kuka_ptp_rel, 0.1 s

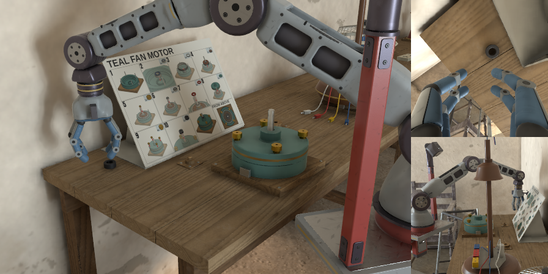R joints -55 55 58 0 67 143, 728 601 68, 0 0 -100, 4 -100 0, 43, tips 19 -30 147, 18 29 147, -18 29 146, -18 -29 146. Torso joints 298. Base. Camera -348 608 530, 90 -23 -38, -26 -97 0

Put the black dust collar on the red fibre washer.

PTP_REL {A1 0.92, A2 0.01, A3 0.68, A4 0.01, A5 -0.67, A6 -0.93}
GRIP(43.2)
